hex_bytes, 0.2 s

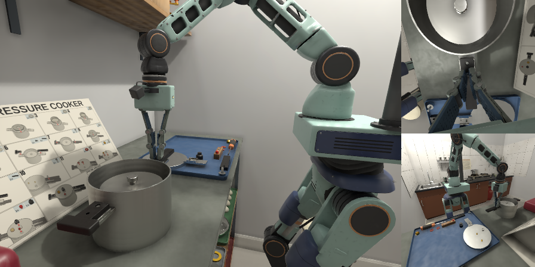R -120 188 563, 0 100 -1, -100 0 5, 8. Base. Camera 1124, 0 23 97, 100 -2 0

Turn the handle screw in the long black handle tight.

8008008007F8805DB0FF9800800800
